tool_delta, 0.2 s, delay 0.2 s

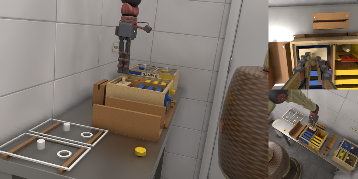R -22 169 1040, 0 100 0, 26 0 97, 12. Base. Camera 349, 3 24 97, 99 -11 0

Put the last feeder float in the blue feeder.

R500500523500501502495
